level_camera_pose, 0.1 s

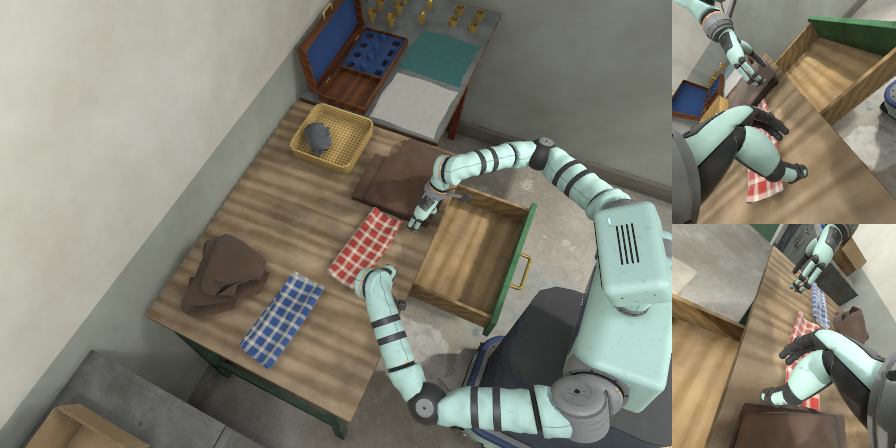R 197 1257 722, 8 100 5, -79 10 -61, 48, tips 13 9 105, 18 70 105, 3 70 105. L 75 1250 518, -3 100 -8, -37 -9 -93, 48, tips 13 -9 104, 18 -70 105, 4 -70 105. Base. Camera 2148, -4 86 50, 100 5 0
R549814431508600505421510439048t500500500i500500500m500500500 L519812380497600492463491407048t500500500i500500500m500500500 B500500500

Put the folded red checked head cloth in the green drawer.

R548814430507600506427509432048 L519813380497600492463491407048i500501500m500501500
